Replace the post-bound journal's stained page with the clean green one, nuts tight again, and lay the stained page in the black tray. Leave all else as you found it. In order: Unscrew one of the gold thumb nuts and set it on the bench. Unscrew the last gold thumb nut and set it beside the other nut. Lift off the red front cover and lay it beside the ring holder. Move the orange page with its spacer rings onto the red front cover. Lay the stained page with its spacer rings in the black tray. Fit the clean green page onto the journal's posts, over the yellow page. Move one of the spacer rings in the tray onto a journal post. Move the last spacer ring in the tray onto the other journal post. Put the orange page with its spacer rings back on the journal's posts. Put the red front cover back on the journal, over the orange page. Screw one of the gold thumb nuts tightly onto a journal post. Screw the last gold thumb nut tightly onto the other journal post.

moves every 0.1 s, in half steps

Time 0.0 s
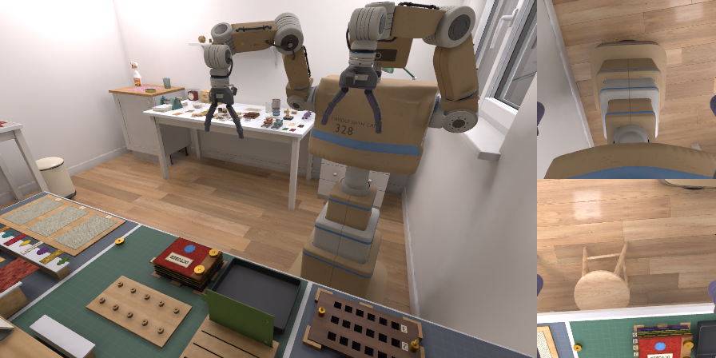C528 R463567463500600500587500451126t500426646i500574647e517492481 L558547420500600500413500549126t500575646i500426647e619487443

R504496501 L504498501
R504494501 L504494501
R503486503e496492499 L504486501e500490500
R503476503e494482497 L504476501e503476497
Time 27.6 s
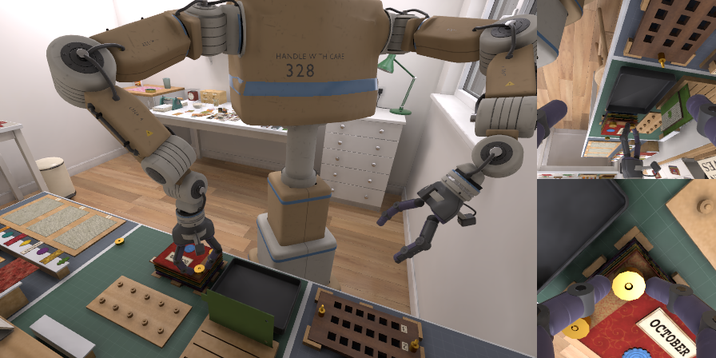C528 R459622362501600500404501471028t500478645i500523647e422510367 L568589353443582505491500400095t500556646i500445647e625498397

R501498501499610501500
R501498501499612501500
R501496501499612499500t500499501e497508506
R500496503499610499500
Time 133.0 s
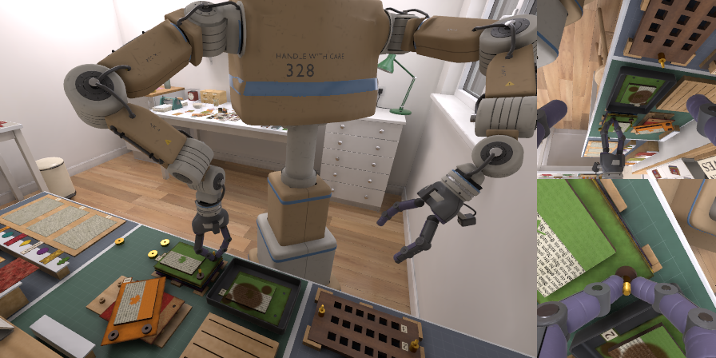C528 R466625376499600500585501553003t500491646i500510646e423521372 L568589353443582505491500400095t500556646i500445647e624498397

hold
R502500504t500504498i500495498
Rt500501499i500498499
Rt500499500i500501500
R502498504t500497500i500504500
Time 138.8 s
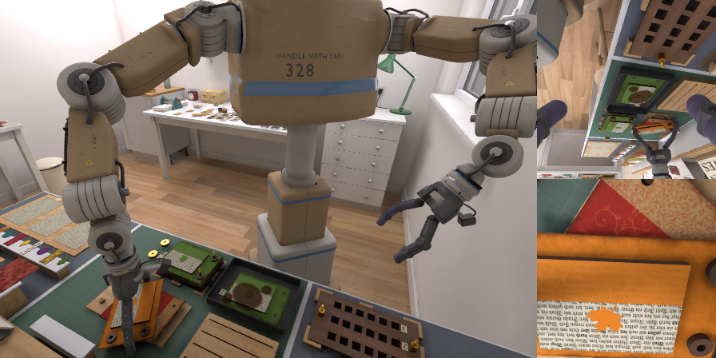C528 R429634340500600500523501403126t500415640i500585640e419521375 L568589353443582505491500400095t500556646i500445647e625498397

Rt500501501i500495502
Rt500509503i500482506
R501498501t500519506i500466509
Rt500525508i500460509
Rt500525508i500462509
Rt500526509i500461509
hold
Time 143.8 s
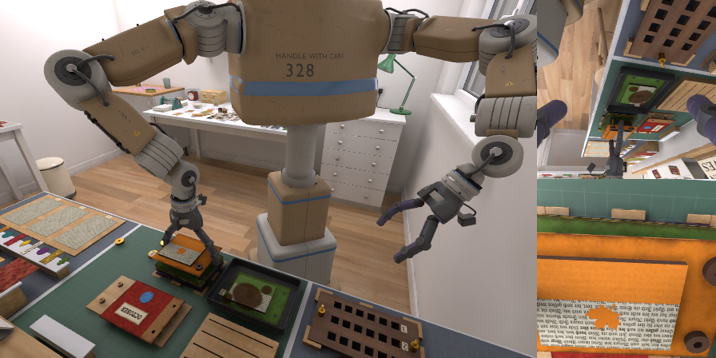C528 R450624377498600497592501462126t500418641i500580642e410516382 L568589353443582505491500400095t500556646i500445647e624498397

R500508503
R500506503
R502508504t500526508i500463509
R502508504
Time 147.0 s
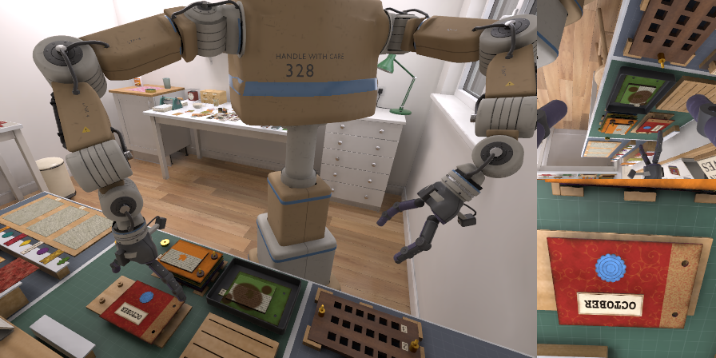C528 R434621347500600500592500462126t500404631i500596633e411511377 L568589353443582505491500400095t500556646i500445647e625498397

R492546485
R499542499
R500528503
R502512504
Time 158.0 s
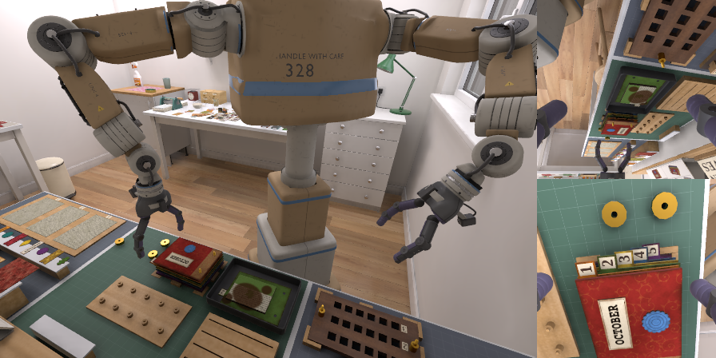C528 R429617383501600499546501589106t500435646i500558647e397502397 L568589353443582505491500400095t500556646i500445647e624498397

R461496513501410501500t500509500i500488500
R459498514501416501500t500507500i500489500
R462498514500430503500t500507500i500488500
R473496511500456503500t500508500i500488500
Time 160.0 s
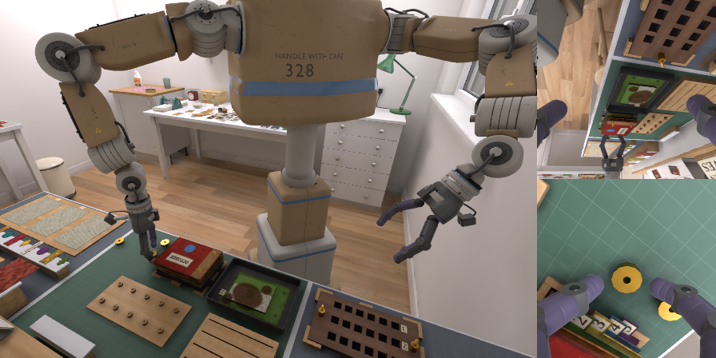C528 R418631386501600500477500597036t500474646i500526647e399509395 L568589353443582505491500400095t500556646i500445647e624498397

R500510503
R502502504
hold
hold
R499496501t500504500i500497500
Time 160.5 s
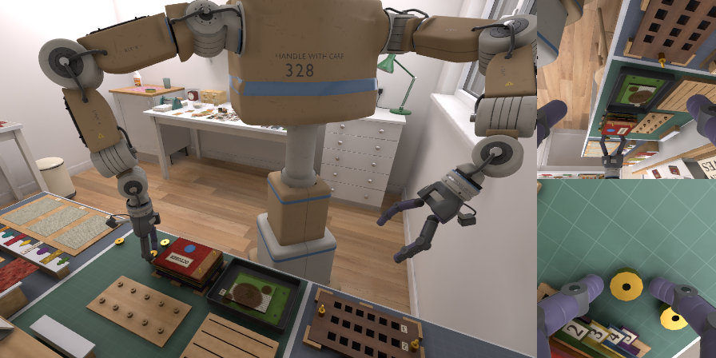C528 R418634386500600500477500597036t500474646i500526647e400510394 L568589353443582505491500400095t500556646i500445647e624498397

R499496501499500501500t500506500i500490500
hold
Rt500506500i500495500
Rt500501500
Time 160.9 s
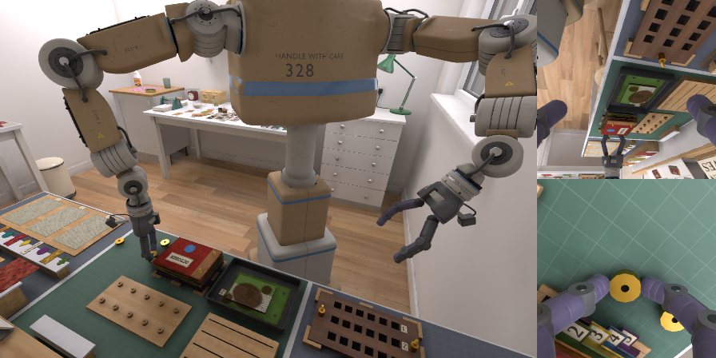C528 R418634386500600499477501597023t500479646i500518647e400510394 L568589353443582505491500400095t500556646i500445647e624498397

Rt500505498i500493497
Rt500508497i500486495
Rt500511496i500483494
R501494501500498500500
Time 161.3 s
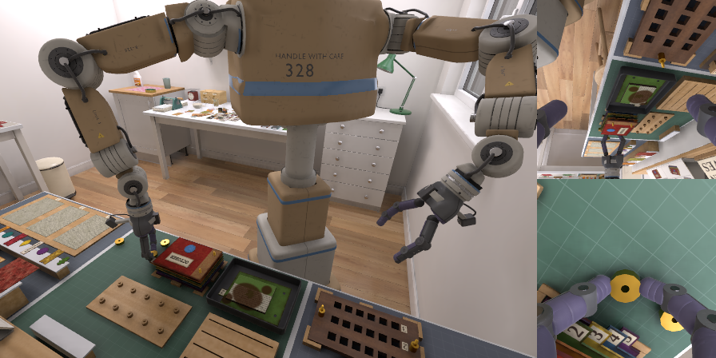C528 R418634386500600499477501597019t500481646i500517646e400510394 L568589353443582505491500400095t500556646i500445647e624498397

R501484501500488500500t500511496
R501470501500474500500
R507448498500444500500
R518432492501416501500i500485494
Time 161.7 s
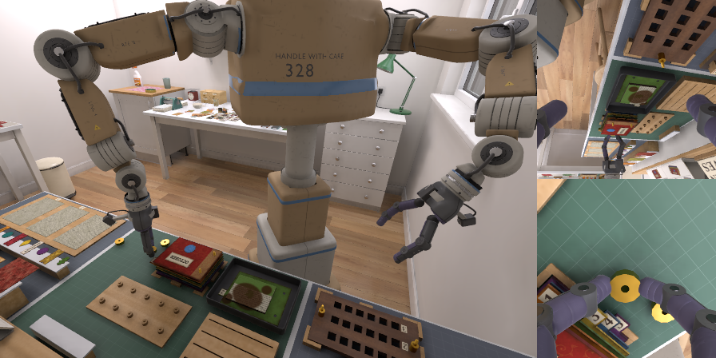C528 R418627385500600500455500589019t500481646i500516646e398505396 L568589353443582505491500400095t500556646i500445647e624498397

R536436482501402501500
R557450471500396500500
R579476456500396500500
R596498447500396500500
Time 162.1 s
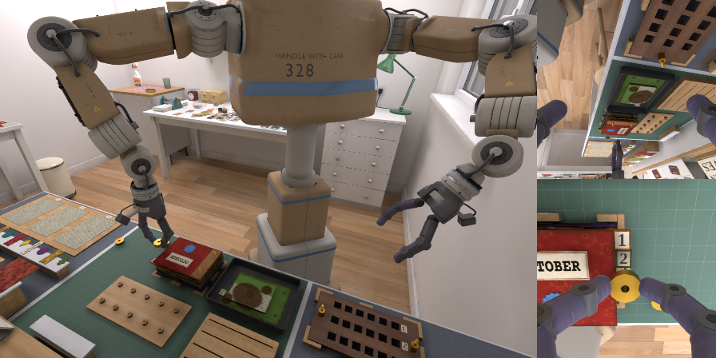C528 R430617379500600500406500534019t500481646i500516646e398504394 L568589353443582505491500400095t500556646i500445647e624498397

R606504443501392501500e559548419
R606500443501394501500e571540415
R593496447500404500500e570530428
R578496461500420500500e560522444
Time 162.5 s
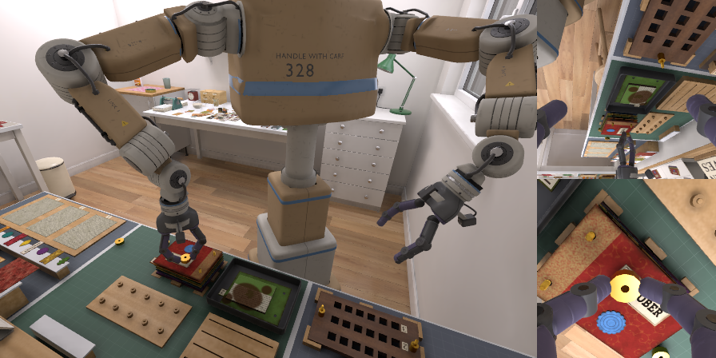C528 R451618366500600500409500458019t500481646i500516646e412512378 L568589353443582505491500400095t500556646i500445647e624498397

R553496473500450500500e545512460
R531496485500480500500
R515498495
hold
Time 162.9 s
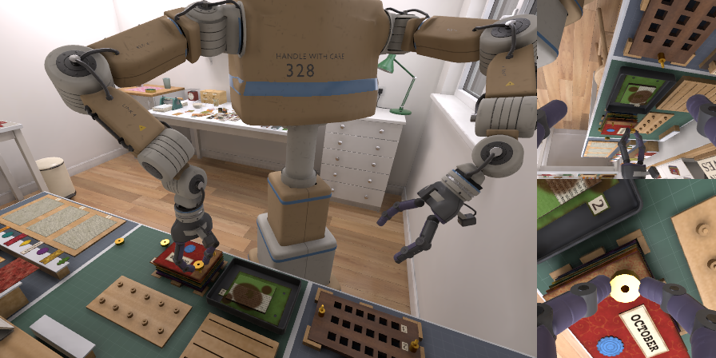C528 R459618361499600500421500438019t500481646i500516646e418514372 L568589353443582505491500400095t500556646i500445647e625498397

R503498503499500499500
hold
R500496503
hold
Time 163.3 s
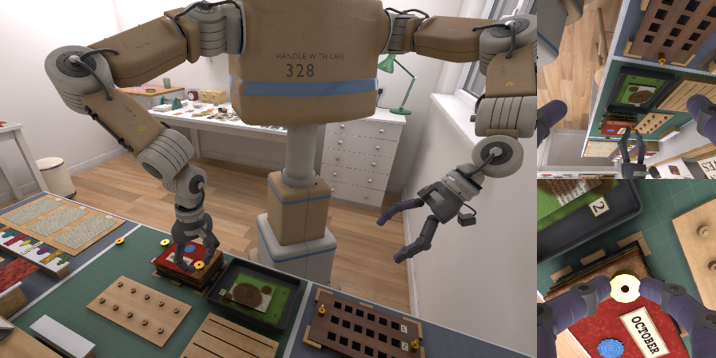C528 R459618361500600500421500438019t500481646i500516646e418514372 L568589353443582505491500400095t500556646i500445647e625498397

R500498503
R497500503
R497504503
R500506503
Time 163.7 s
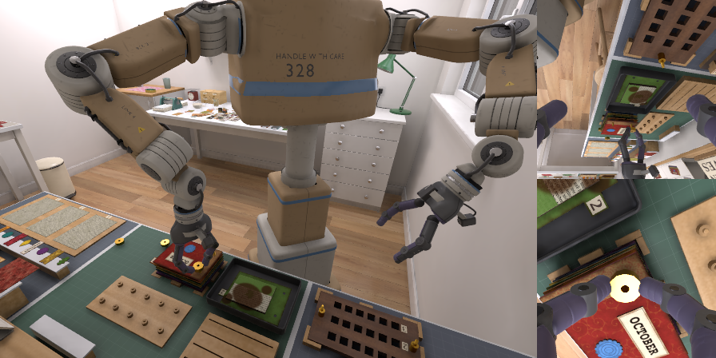C528 R459619361500600500421500438019t500481646i500517646e418514372 L568589353443582505491500400095t500556646i500445647e625498397

R503506503
R503508503
R500496503
hold
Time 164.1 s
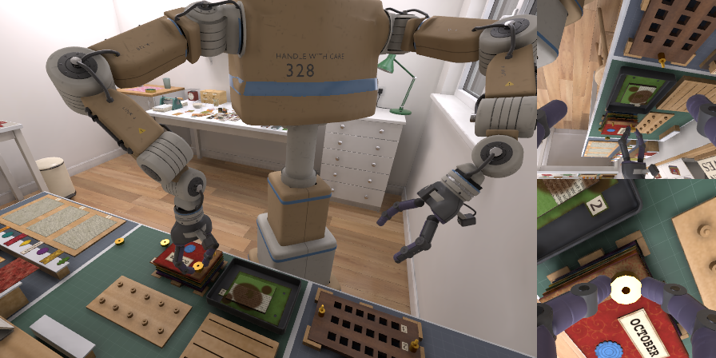C528 R459620361500600500421500438019t500482645i500517646e418515372 L568589353443582505491500400095t500556646i500445647e624498397

hold
hold
R503496503
hold
hold
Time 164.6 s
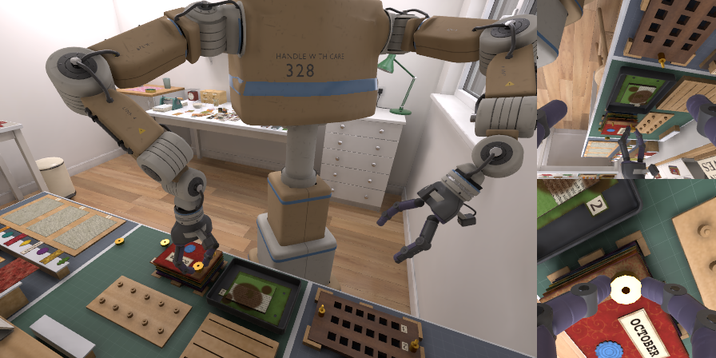C528 R459620361500600500421500438019t500482645i500517646e418515372 L568589353443582505491500400095t500556646i500445647e625498397

R503494503
hold
R503494503
R503496503
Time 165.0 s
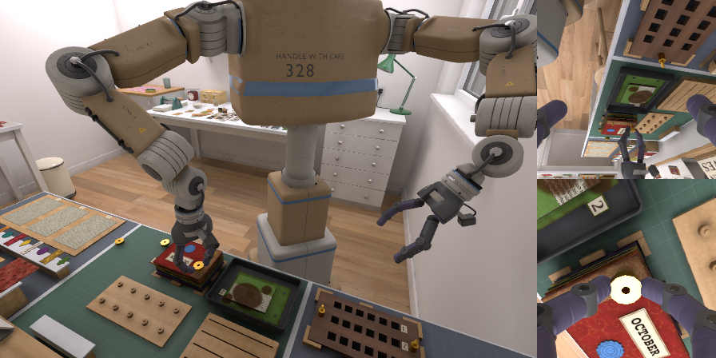C528 R459619361500600500421500438019t500482645i500517646e418515372 L568589353443582505491500400095t500556646i500445647e625498397

R503496503
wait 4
R500498503
R500502503
R500504503
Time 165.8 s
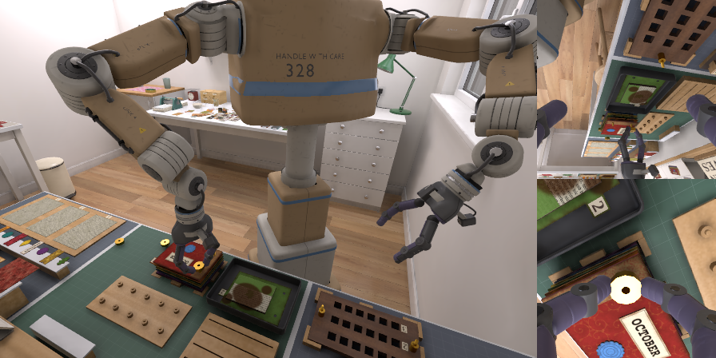C528 R459620361500600500421500438019t500482645i500517646e418515372 L568589353443582505491500400095t500556646i500445647e625498397

R502506504
R502506504
R500506503
R500506503
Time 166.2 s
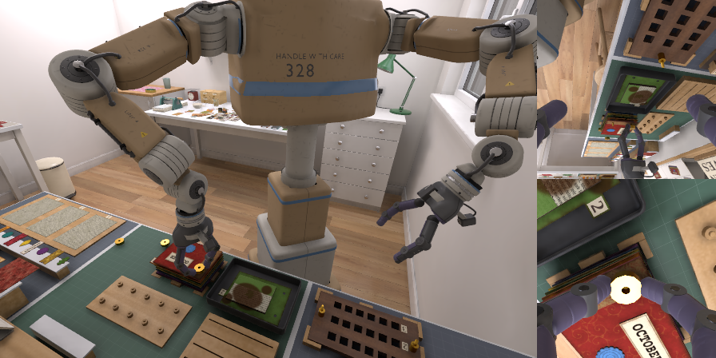C528 R459622361500600500421500438019t500481645i500517646e419516372 L568589353443582505491500400095t500556646i500445647e625498397

hold
hold
R501498501500528500500
R501498501500560500500
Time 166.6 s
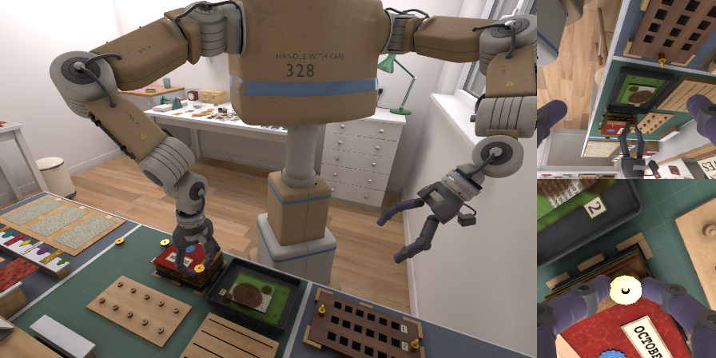C528 R459622361500600500420500440019t500481646i500517646e419517372 L568589353443582505491500400095t500556646i500445647e625498397

R500498503500586500500
R502498504499606501500
R503498503499616501500
R503498503500616500500
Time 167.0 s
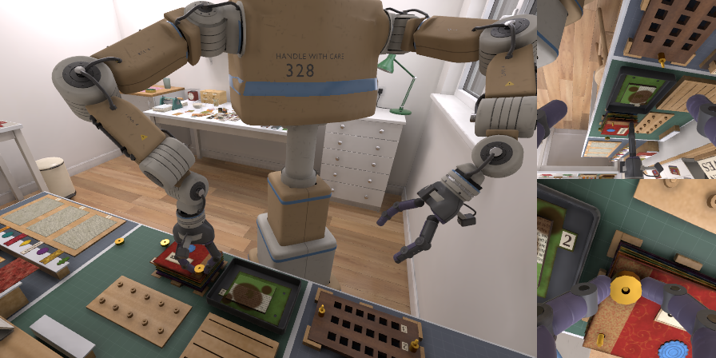C528 R459622361499600500401499516019t500482645i500517646e418519374 L568589353443582505491500400095t500556646i500445647e624498397

R501498501499614499500
R501498501499616499500
R501498501500614500500
R501498501500616500500e506506500
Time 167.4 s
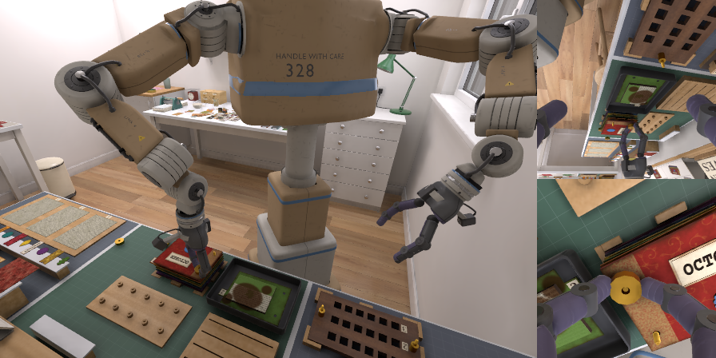C528 R459622361500600500439500579019t500481646i500517646e417521376 L568589353443582505491500400095t500556646i500445647e624498397

R503498500499614501500
R503498500499616501500
R501498501497616500500
R501498501497614500500
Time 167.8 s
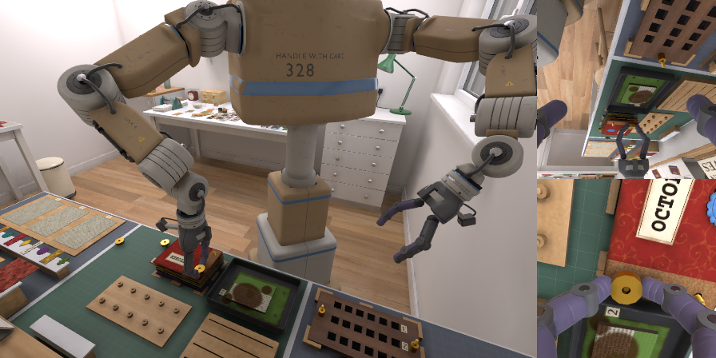C528 R459622361499600500521500598019t500482645i500517646e417522377 L568589353443582505491500400095t500556646i500445647e624498397

R503498500500616500500
R501498499500616500500
R500498500497612500500
R501498501497616500500
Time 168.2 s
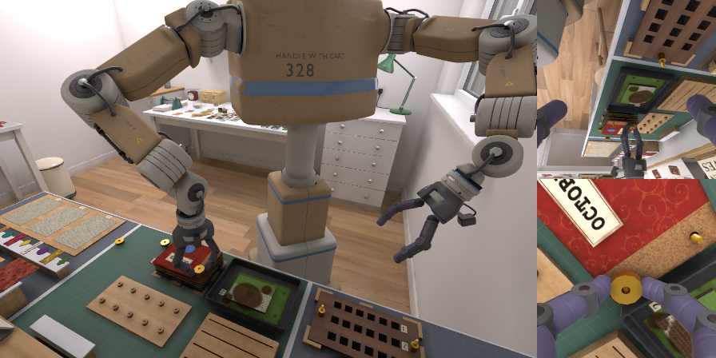C528 R459622361500600501588500548019t500482646i500517646e417525379 L568589353443582505491500400095t500556646i500445647e624498397

R501498501500614500500
R501498501500616500500e503506500
R501498501499616501500
R499498501499616501500
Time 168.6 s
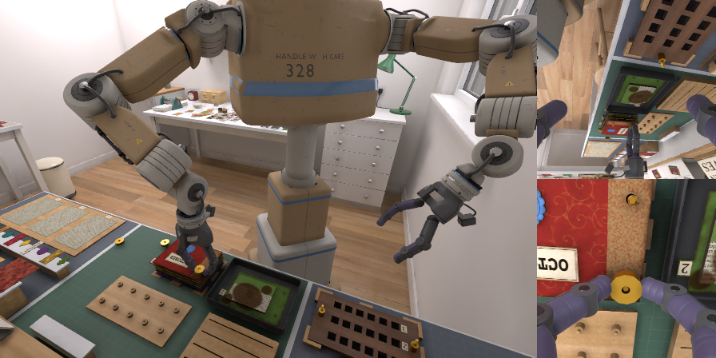C528 R460622361500600500589501454019t500482646i500517646e417526380 L568589353443582505491500400095t500556646i500445647e624498397

R500498503500614500500
R500498503500614500500
R500498503499614501500
R500498503499612501500
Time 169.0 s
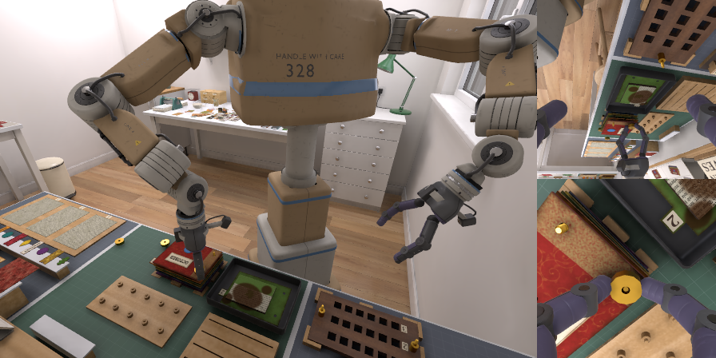C528 R460622361500600500534500406019t500482646i500517646e417529382 L568589353443582505491500400095t500556646i500445647e624498397

R500498503499602499500
R499498504499584499500
R499498504500548500500
hold
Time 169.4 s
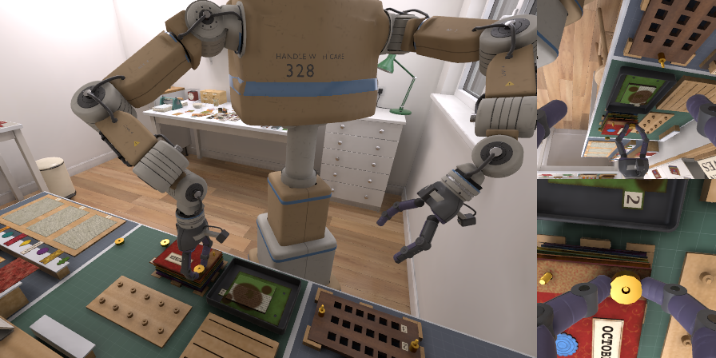C528 R459622361500600500464500407019t500482646i500517646e416530384 L568589353443582505491500400095t500556646i500445647e624498397

hold
hold
R502494504500496500500t500505498i500492497
R502492504500490500500t500499500i500499500
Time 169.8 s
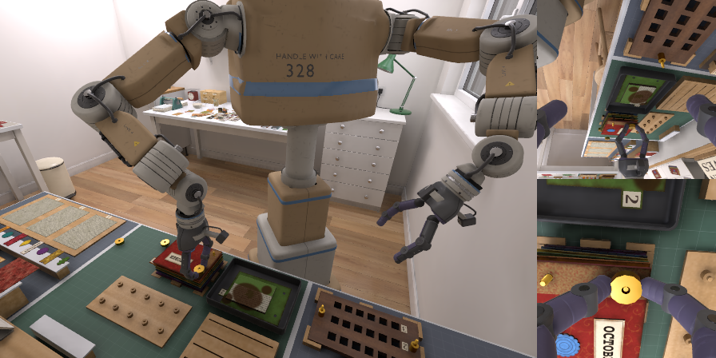C528 R459622361500600500464500407019t500482646i500517646e416530384 L568589353443582505491500400095t500556646i500445647e625498397

R501492501500470500500t500498500i500502500
R501494501500448500500t500496500i500504500
R501496501499422501500e504490487
R501496501500400500500
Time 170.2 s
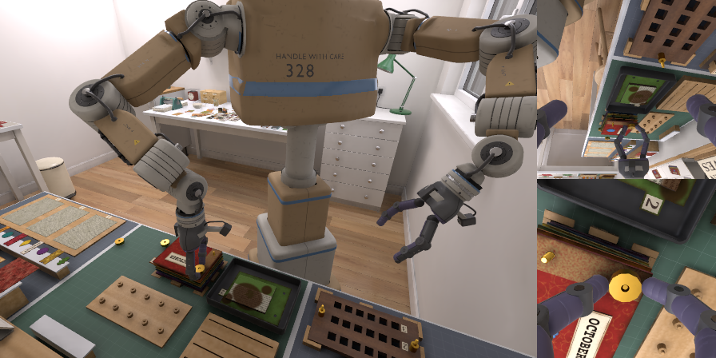C528 R459622361500600500502500400027t500477646i500520646e416529383 L568589353443582505491500400095t500556646i500445647e625498397

R501496501500388500500i500502500
R502498504500388500500i500502500
R502496504500386500500t500499500
R501496501500386500500i500502500
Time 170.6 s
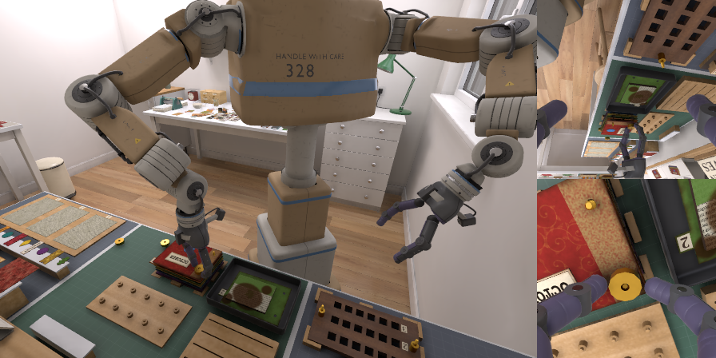C528 R459622361500600500569500427029t500477646i500522646e416527381 L568589353443582505491500400095t500556646i500445647e625498397

R501498501500388500500
R501498501501388501500
R500496503500384500500e505488486
R500496503500388500500
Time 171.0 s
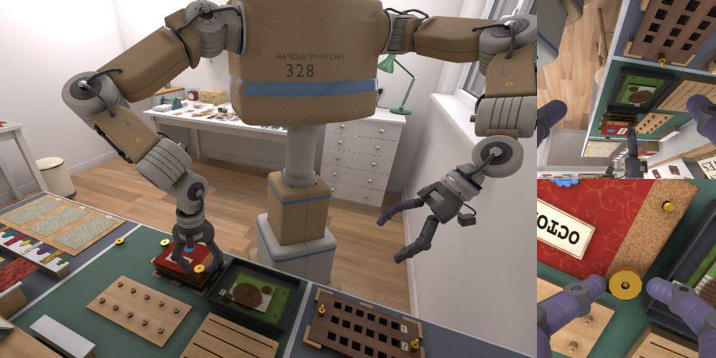C528 R459622361500600500599500516031t500476646i500524646e416525379 L568589353443582505491500400095t500556646i500445647e625498397

R501496501500388500500
R503496503500386500500
R502496504500386500500
R500496503500388500500
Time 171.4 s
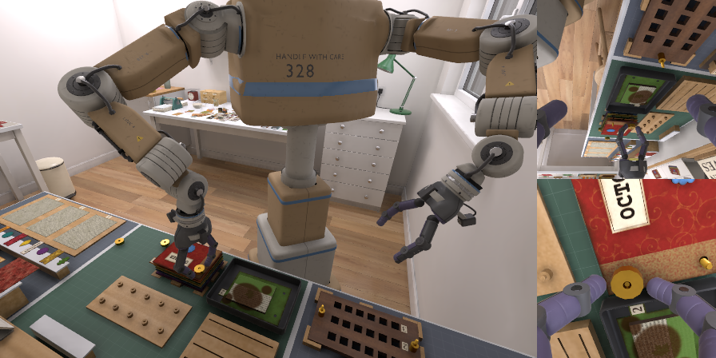C528 R459622361500600500553500585031t500476646i500524646e417523378 L568589353443582505491500400095t500556646i500445647e625498397

R500498503500386500500
R501498501500386500500
R501498501500386500500e507488487
R501496501499388501500
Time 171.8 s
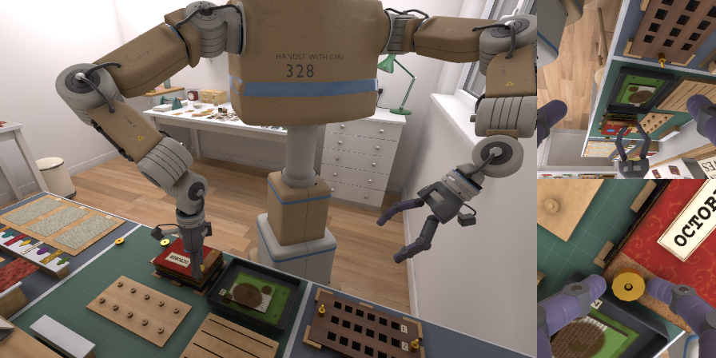C528 R459622361500600500481499598031t500476646i500524646e417521376 L568589353443582505491500400095t500556646i500445647e625498397

R501496501500388500500
R502496504500384500500
R500496503500388500500
R500496503500386500500
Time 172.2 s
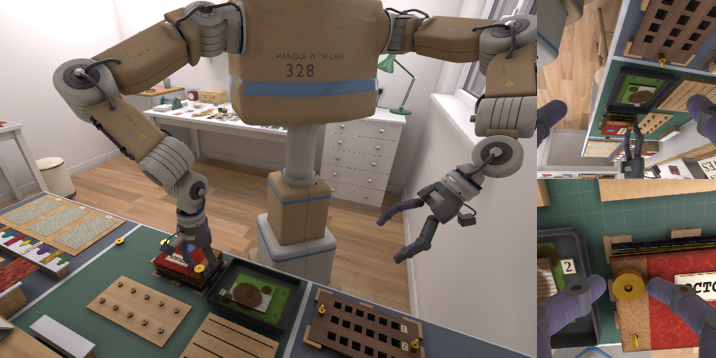C528 R459622361499600500409500541032t500476646i500524646e418519375 L568589353443582505491500400095t500556646i500445647e625498397

R500498503500384500500
R500498503500388500500
R501496501500400500500
R503496503500418500500
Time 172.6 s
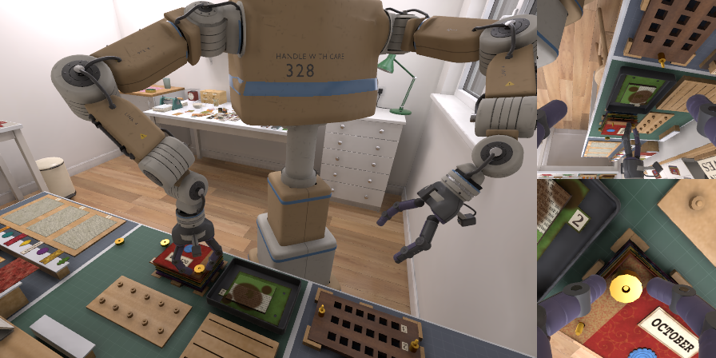C528 R459622361500600500408499462032t500476646i500524646e418518373 L568589353443582505491500400095t500556646i500445647e625498397

R502496504500452500500
hold
hold
R501498501
hold
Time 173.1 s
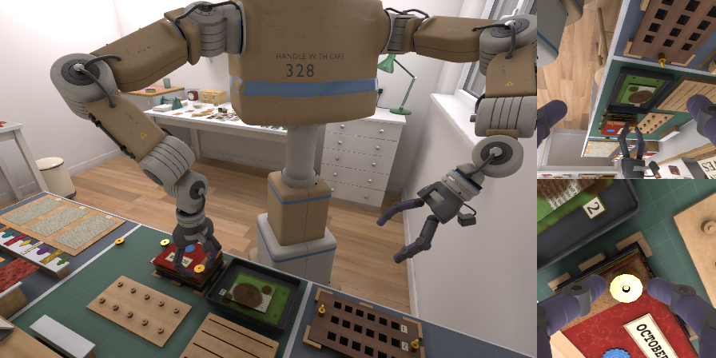C528 R459622361500600500418500443032t500476646i500524646e418517373 L568589353443582505491500400095t500556646i500445647e625498397

Rt500504500i500496500
R502498504500502500500
R500498506500504500500t500504500
R500498503500508500500t500504500i500496500
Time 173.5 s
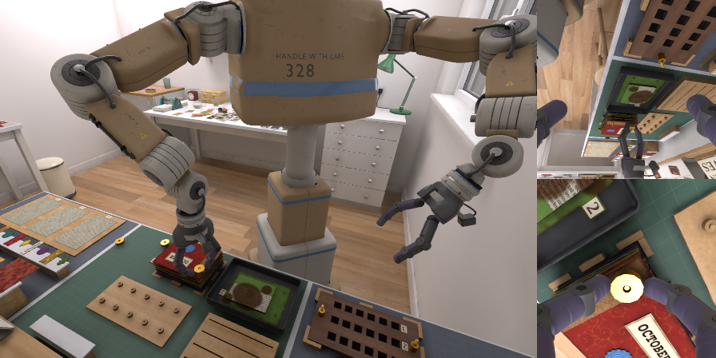C528 R459622361500600500417500445024t500480646i500520646e418517373 L568589353443582505491500400095t500556646i500445647e625498397

R500496503500514500500t500504500i500496500
R500496503500534500500t500499500e504498496
R500498503500556500500t500502499i500496499
R503498503500582500500t500507498i500491497
